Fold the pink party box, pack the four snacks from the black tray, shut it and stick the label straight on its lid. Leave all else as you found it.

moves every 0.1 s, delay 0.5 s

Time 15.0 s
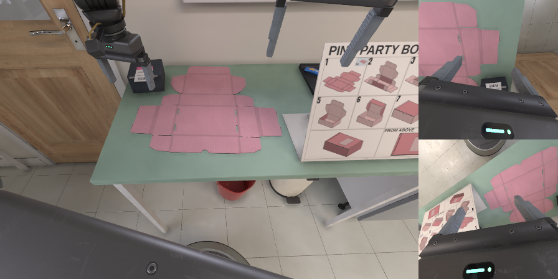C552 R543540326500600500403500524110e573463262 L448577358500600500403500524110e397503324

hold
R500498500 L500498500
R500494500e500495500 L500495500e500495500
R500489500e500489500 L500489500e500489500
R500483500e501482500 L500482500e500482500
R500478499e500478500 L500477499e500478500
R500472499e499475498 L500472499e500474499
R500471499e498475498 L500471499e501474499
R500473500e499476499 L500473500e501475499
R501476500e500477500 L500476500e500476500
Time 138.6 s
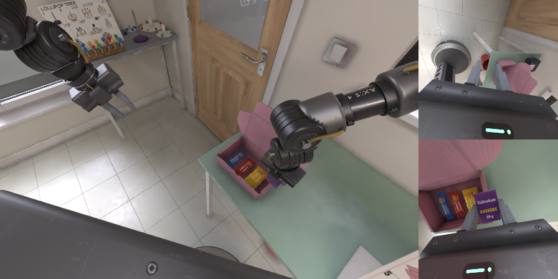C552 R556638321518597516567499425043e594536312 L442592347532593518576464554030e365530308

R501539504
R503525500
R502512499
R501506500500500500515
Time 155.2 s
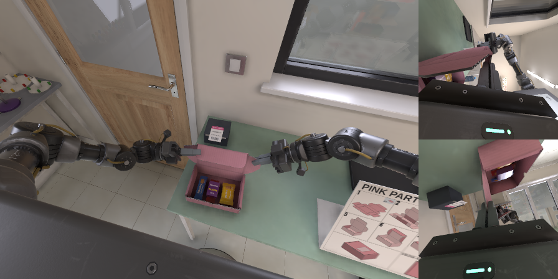C552 R543649339422561511478490403002e632580284 L494641344600493494491407464002e390595319

L501494497472500507500e489486502
L501491496461500510500
L501489497456500511514
R500500499500500500500 L501488498454500511508
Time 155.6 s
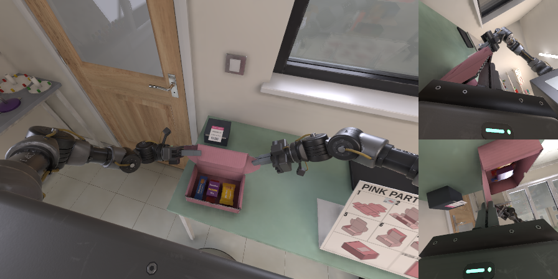C552 R543649339422561511479490403002e632580284 L494643345599488491485423438002e394599319

L501488499455500511524
L498489501460500509500
R499500500 L491490503464500509519
L475491505468500508500
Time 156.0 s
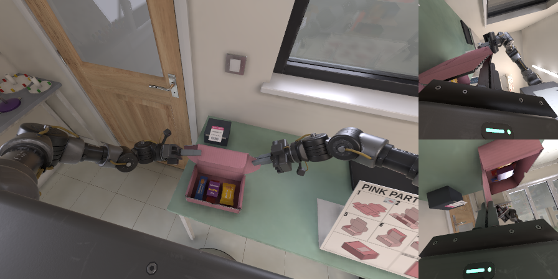C552 R543649339422561511478490403002e632580284 L494641344600493494492407464002e390595319

L460492509471499510500e475472492
L459499510470496514500e477471493
L468506512469494518500
L481512511468493521500
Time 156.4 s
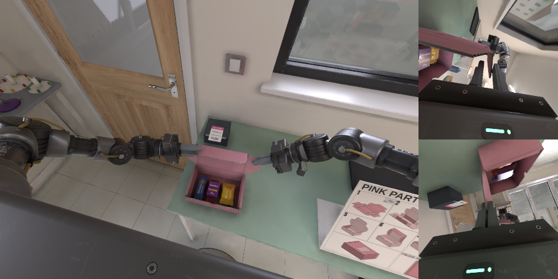C552 R543649339422561512478491403002e632580284 L495637343600503495503401514020e384588319

L487514512468493523503
L489515512468493525500
L489515513469493525504
L489515512468493524500
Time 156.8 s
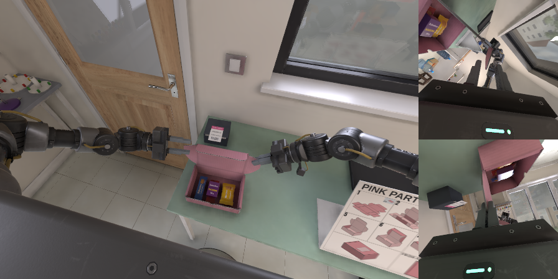C552 R543649339422561511478490403002e632580284 L483634346599514494515420558031e376579316

L492516511469493520500
L503515506472495505500
L516514501477496489500
L525512495483497478500
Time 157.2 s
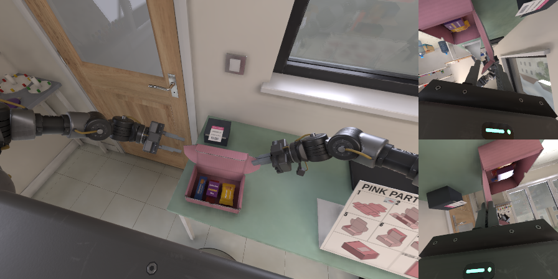C552 R543649339422561511478490403002e632580284 L476639350592539492526457586034e375572318

L527509494490498476491
L520506494496498483500
L512503496499499491468
L505500498
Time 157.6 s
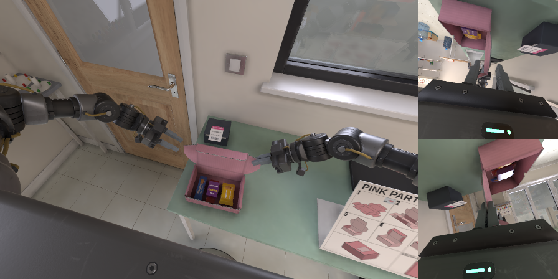C552 R543649339422561511478490403002e632580284 L473644354582554482524496597035e382570325

L503500499
hold
hold
hold
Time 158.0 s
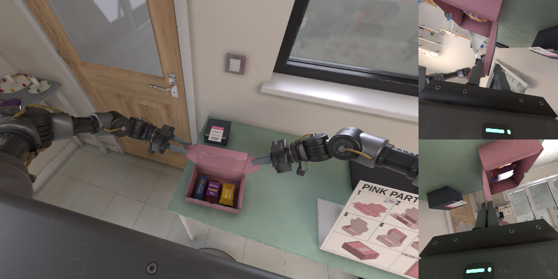C552 R543649339422561511478490403002e632580284 L483648352593526476522510597026e388585323

hold
hold
R498501497500513499500 L501501496500487502500e482501485
R497500495499526498500 L501501494501474503500e466504469
R495500491499538497500 L501500489501462504500e458508457
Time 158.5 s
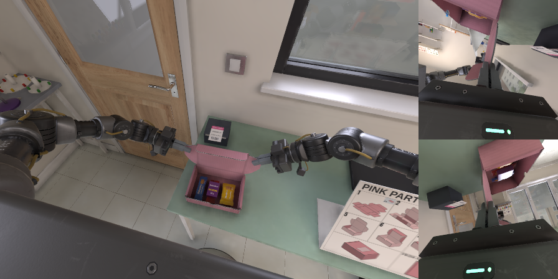C552 R543649339422561511478490403002e632580284 L484649352594524476522510597002e389587323

R493500490499543497500 L502500488501457504500e466513457
R493500493499546497500 L505500489501455504500
R492500495499546497500e483529499 L506499492501455504500
R490500497499545497500e469531513 L507499493501455503500
R488501497498543496500e455536522 L507499494501456503500
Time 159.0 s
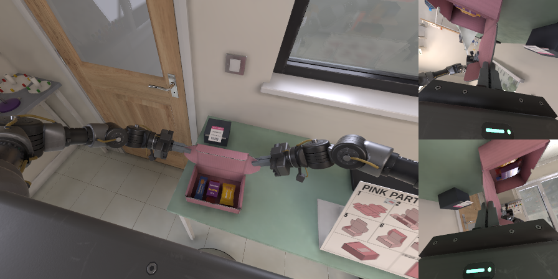C552 R543649338427563526459491409002e635581279 L484649351596526495502509600002e383587318

R489501498499537497500e447551509 L506500494501463502500
R490500500500530498500e440567486 L506499495500469502500
R493500500500526498500e442567474 L506500496500474501500
R494500500499527499500 L508499497500474502500e571559452
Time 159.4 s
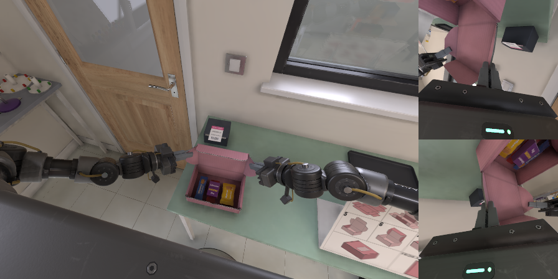C552 R541648335457567561415494447002e635591273 L485648348581531550446506584002e374594304

R494501502499531498500 L509499497500470502500e590558434
R494501502499526498500 L506501497500474502500e583545434
Le548522456
R500501500501495500500 L499500500500504499500e488500488
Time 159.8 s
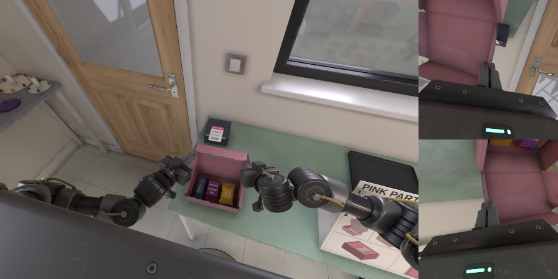C552 R538648334492568573400498492002e617610275 L487648346548532582413502550002e389619291

R504501500501479502500 L497499502499522498500e433476521
R506500501501467503514 L495499504499534497514
R506501501501462503510 L494499504499538497510
R508499500500461503524 L492500503499538496523
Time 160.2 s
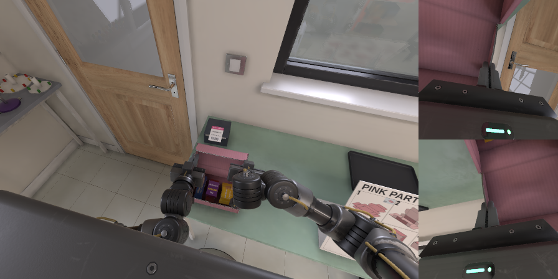C552 R536648334518569570403500525002e596624272 L489648345518533593402499519002e419640270

R515496497500464503500 L487500500498536497500
R518488487500468504513 L479498494498533498517
R523473476501474503500e549459475 L469491485499527498500
R524469478501475503504e545457475 L469487488499525500504
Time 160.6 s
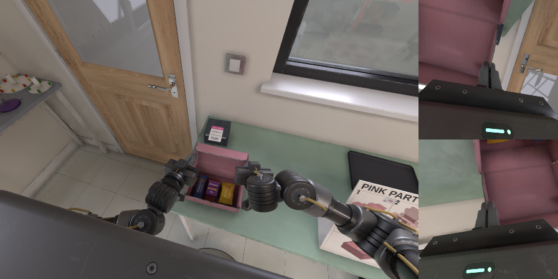C552 R537648334497569573400497499008e606620271 L488648346542532585410502544009e402633274

R518479495501471504500e532463482 L482487502498529504500
R511492515502466505504e517473494 L497488518498534509503
R508498526502464506500 L505491527497537511500
R508500528502464506503 L507491529497537512504
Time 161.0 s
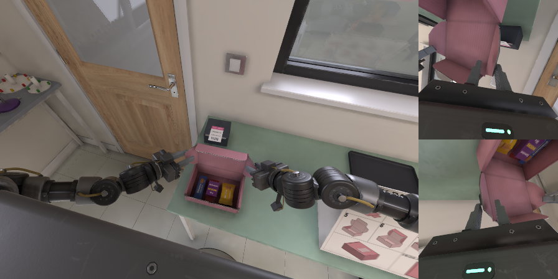C552 R541645331464567565410494456030e630598272 L482647345575532558437506578030e374605290

R507498526502463506500 L507489527497537512500
R501499521502464507507 L509489522498537510506
R492501518502465509500 L515491516498538507500e566478568
R482505513502469511505 L524497508497535501506e573481561
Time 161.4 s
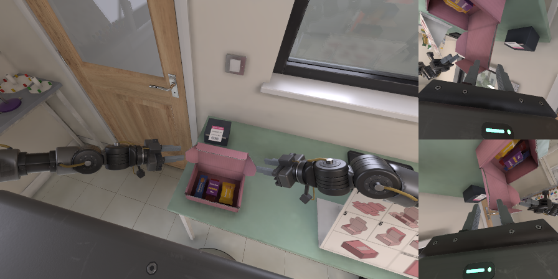C552 R548639331439564547433491426038e643585267 L476643347589538526470505595037e366587298

R472509508502475513500 L532503498496529495500
R469511501501482513500 L534509488496521491500
R470511496500487511500 L530510483496515490500
R478507494500492507500 L521508485497510493500
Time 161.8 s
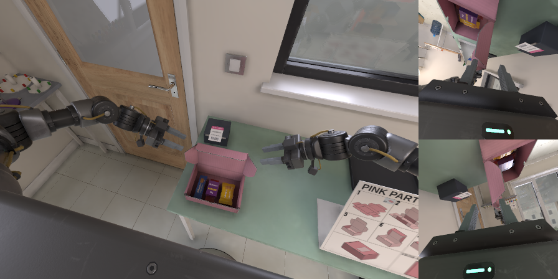C552 R549639340419557515475490404048e639579276 L478640355585551483515507599047e378581317

R487506496 L512507492499505496500
R494505500
hold
hold
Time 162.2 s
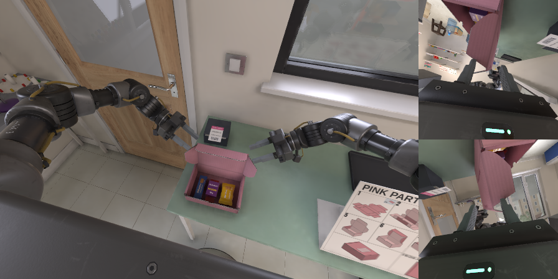C552 R539642342410543489507490401053e623580291 L488641353576544453548510587053e402577334

L502502500
R498503500501501499486 L502501499501500500486
R498503497501502499500 L502502499501502500500
R497504493501505499474 L502503499501504500476
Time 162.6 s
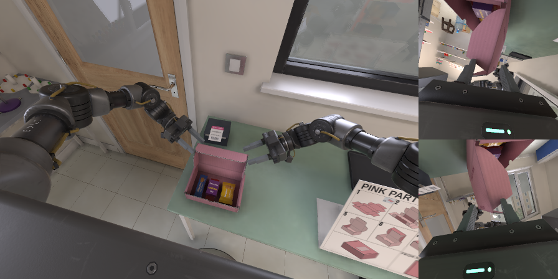C552 R535643342409538484513490401053e616582296 L492643351575539447554510583053e410579339

R497504487503505499500 L500504494504503499500
R497505482506503498500 L497505486507502498500
R496505477513501496500 L494506478514500496497
R492506474519501494500 L493508473520500494500
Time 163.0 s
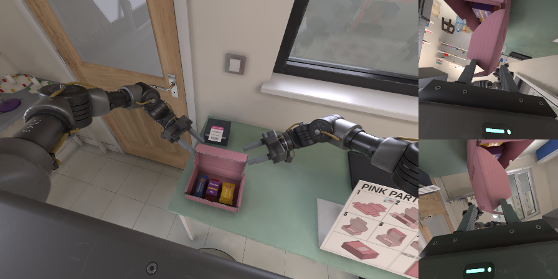C552 R535643342409539484513491401053e616582296 L492643351575539446554510583043e411579339

R492509471525501493500e526504472 L492510470526500493490
R491511469529500493500e524505471 L492513468529500492490
R492514469531500492500 L492515468532500491507
R491516469532500491500 L492517468533500491500
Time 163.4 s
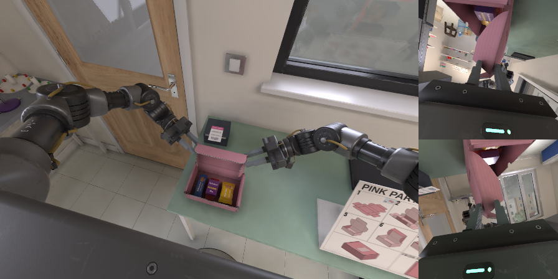C552 R534644337409540489509494401027e621585290 L491644349573540445557507582028e409579338

R494512478523500494500 L494513477524500493500
R497506489511500497500 L498506489512499496500
hold
R500502502
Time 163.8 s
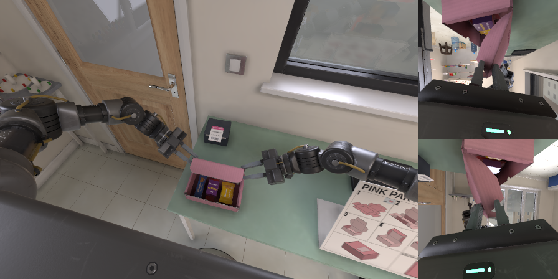C552 R531648325413549505510527404027e631587280 L488648337577549460557473578019e393581328

R501501501500500500500 L501501501
L500500500
R500500500
hold
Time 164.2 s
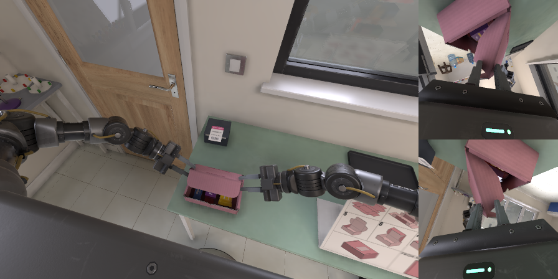C552 R530652319417552518513551415028e636591273 L486652330581552475554449568027e382584320

hold
R499501500501500500500 L501501499501500500500
R497505497507500498500 L499504496507500498500
R495510493514500496500 L498510492515500496500
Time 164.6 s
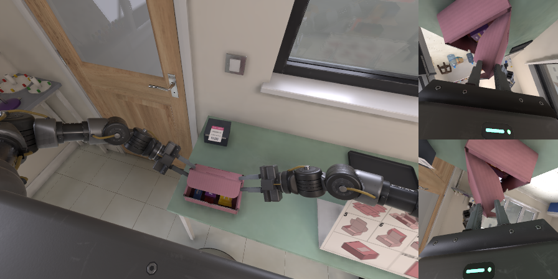C552 R530652318417552518513551415028e635591272 L486652330582552475553449568027e381584318

R494517490525500493500 L497517488525500493500
R494522488533500491500 L497522487532500491500
R495525488534500491500 L497525488533500491500
R497524490529501492500 L497524490529499492500
R498519495520501494500 L498519494521499494500
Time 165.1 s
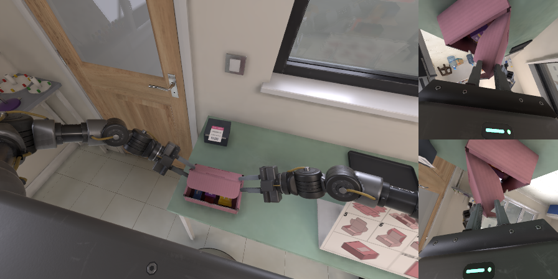C552 R529652318417552520513553416028e635592271 L486652329582552476553447567027e380584318

R501512498512501497506 L498511498513499496506
R509496498502500500500e507494496 L491496503502500499500
R518483497494500502506e518478500 L483482507493500502507
R524474496489500503500 L477474509488500504500
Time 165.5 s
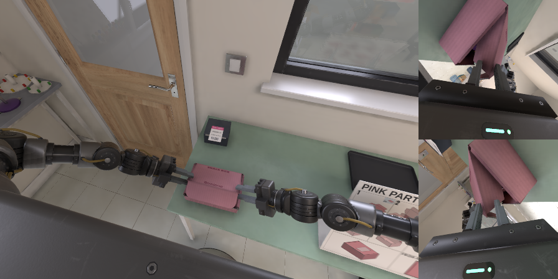C552 R528660314422549540521580444028e635601263 L484661325587549497546420539027e376589309

R526472495486500504500 L476472509487500504500
R526472495485500504500 L476472509486500504500
R525473496486500504500 L477473509486500504500
R516482498491500503500 L485482507
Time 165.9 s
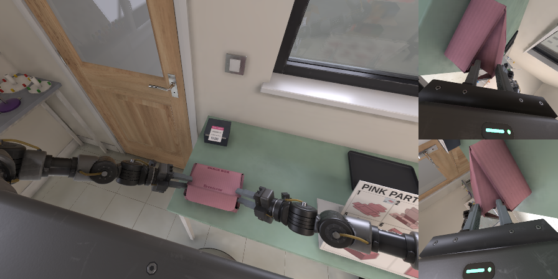C552 R529663312424546546523586454035e634607256 L482663324589545503543414529035e374593304

R507492499496499501500 L493492503496501501500
hold
L500500500499500500500
hold
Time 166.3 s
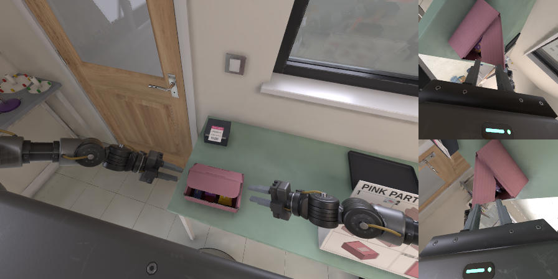C552 R539652310422550539519577440034e643594256 L473652328587550496547422543035e368582305

hold
hold
R499495506488505496512 L507500516505496497500
R498489512476509491523 L514500533509492494500e508510505
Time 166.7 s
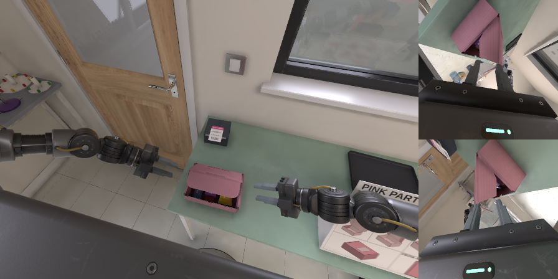C552 R542649310421551535519574435034e646589255 L470649329586551492548426547035e366577304

R497485518469512487500 L518500546511489491500e512515507
R497487519468513485517 L519500548511488491500
R494489518467514485500 L520501547512488491500
R489491516467513485510e458461568 L523501544512488491503
R482495514467513485500e447464567 L525502542512488492500
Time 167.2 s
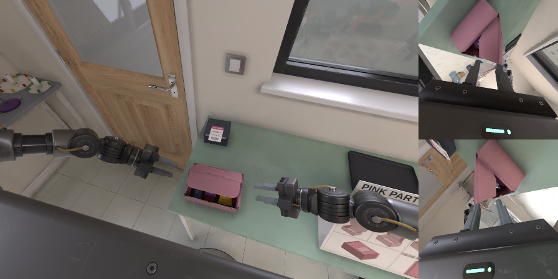C552 R541649310422553534519571432037e646588257 L471649330586550494547425547035e366578305

R475498514467513485509 L528503541511488492496
R467503514467513485500 L530504541511488492500
R461507514468513486509 L530505540511489492492
R456509513468513486500 L531505539511489492500
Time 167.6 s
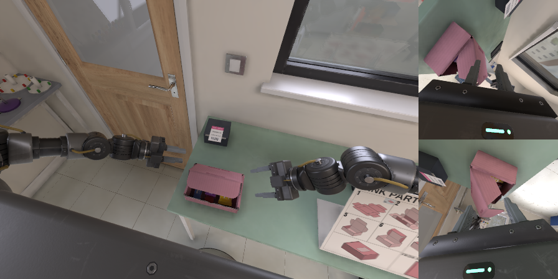C552 R540645316436573522516541410068e638576278 L477649345591541510534416542035e372585307

R456512510469512486500 L530505536510489492500
R461518502476509489500 L521504523507492495500
R469525495485506493500 L510501511
R482524491496503496500
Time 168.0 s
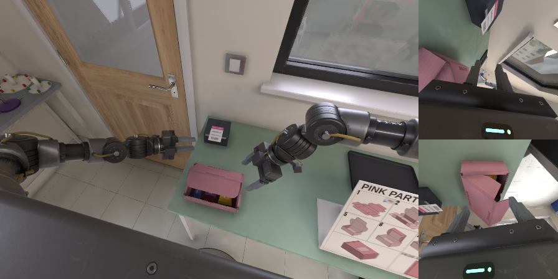C552 R533643321452588497503498400087e617565301 L486650361591529529519407533033e381596310

R492517492504501497497
R498512494509501498500
R499510496512500498494
R500511496513500497500
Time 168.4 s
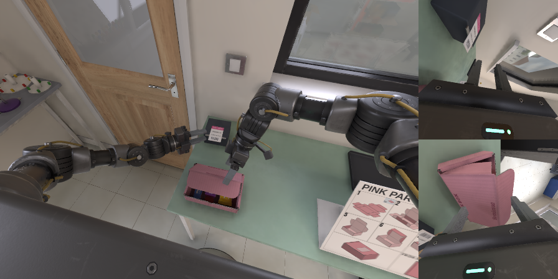C552 R515648325467587464482457412096e584566313 L498652375589514544505402521030e394607311

R499511497513500497495
R500511498512500497500
R500511499512500497495e503502499
R500511500511500497500
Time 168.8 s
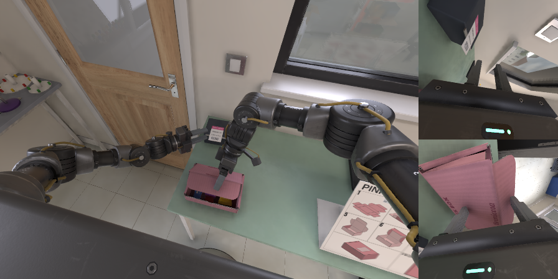C552 R511655323470589465477458412093e578571314 L499652376588513546505402520030e395608312

R500510500510500497494
R501509501508500498500
R501509501507500498500
R501511500508500498500
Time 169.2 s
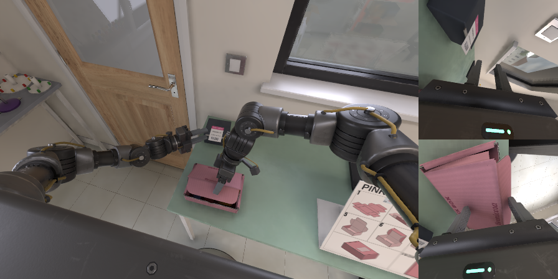C552 R510658322473594479476472407085e582573312 L499652376588514546505402520030e395608312

R500512498509500497500
R499513497510500497500
R499513497510500497505
R500512497509500497500
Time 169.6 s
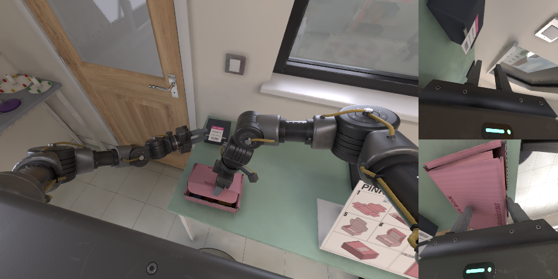C552 R510662322477597494475488404075e582573312 L499652376588514546505402520030e395608312

R500511496507500498507
R500509496504500499500
R500508496
R499503496491500502500
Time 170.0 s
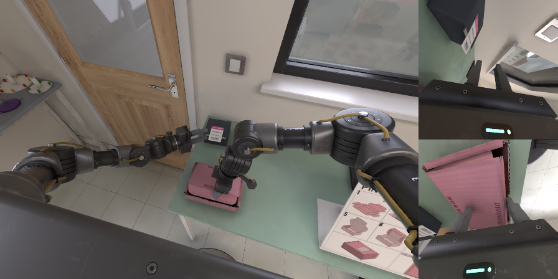C552 R510665321480598506475501403075e581575312 L499652376588514546505402520030e395608312

R498499493482500504519
R497500490485500504500e504499500
R497505487495500502500
R497511487505499499500
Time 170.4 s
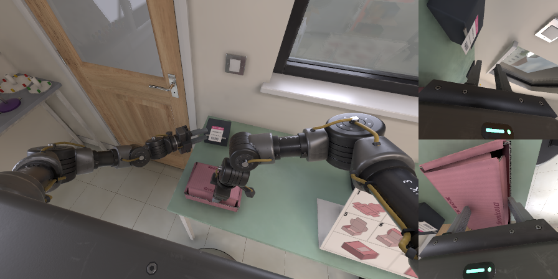C552 R510669320482597516475512404083e579578311 L499652376588513546505402520030e395608312

R498513492510500497484
R500510499509500497500
R501506504505500498474
R502502507
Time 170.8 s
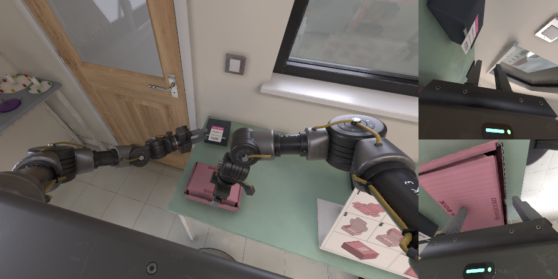C552 R509669318479598504474498403102e580579311 L499652376588514546505402520030e395608312

R502502508500500500500
R502502506
R503502503
R506502499
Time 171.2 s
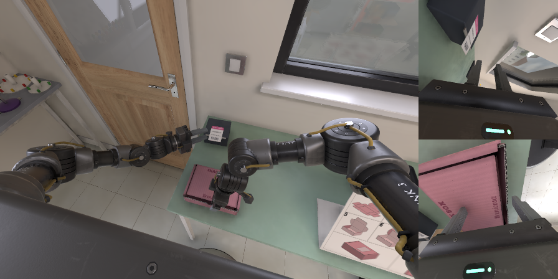C552 R508672315482597514475509404093e578581310 L499652376588513546505402520030e395608312

R511502496
R519502492
R525502488
R528502487
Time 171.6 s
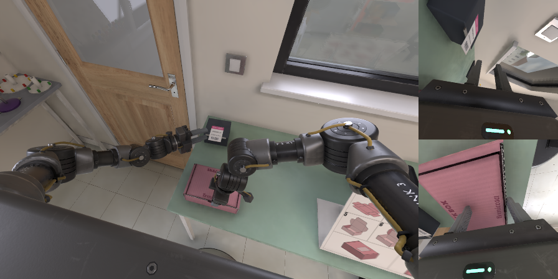C552 R509672317482597515475510404078e578581310 L499652376588514546505402520030e395608312

R526502487e524498495
R520502490
R514501492499500500519
R506498492497500500500
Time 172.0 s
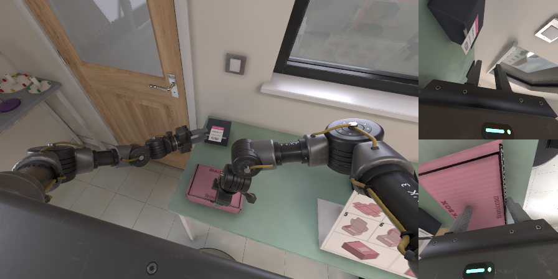C552 R512672316482597515475511404077e582581310 L499652376588513546504402520030e395608312

R501493490495500501500
R499480492494500501500
R501469497493500502485
R508464504495500503500
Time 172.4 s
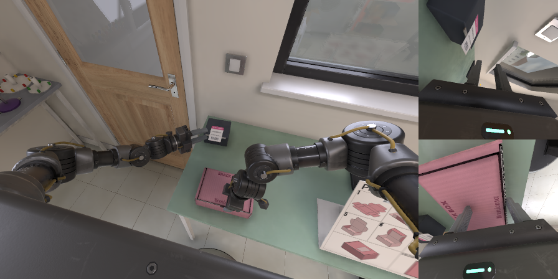C552 R521673312482597516475511404077e590581308 L499652376588514546505402520030e395608312

R517468508496500504464
R526474512499500505500
R529479514500500506500
R521488510e530489489
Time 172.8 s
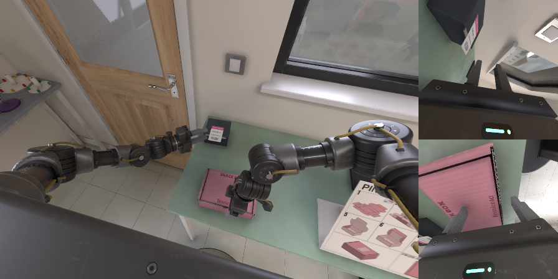C552 R522670308481598511475506403096e592579308 L499652376588514546505402520030e395608312

R510494505e513493495
Re502497500
hold
hold
